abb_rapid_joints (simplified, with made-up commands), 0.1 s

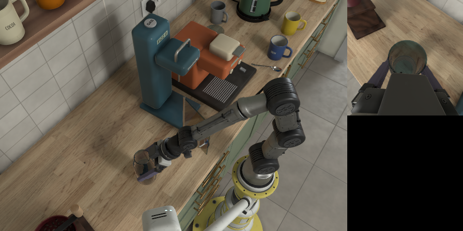R joints -43 -11 23 120 0 6 0, 309 290 108, 48 45 -76, 69 -73 0, 72. Camera -77 564 1109, 36 -42 -83, -78 -63 -1
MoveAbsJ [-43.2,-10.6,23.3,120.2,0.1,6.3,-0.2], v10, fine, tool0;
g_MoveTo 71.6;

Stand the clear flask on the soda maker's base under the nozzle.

MoveAbsJ [-43.2,-11.0,22.9,120.0,0.2,7.0,-0.3], v80, fine, tool0;
g_MoveTo 40.0;
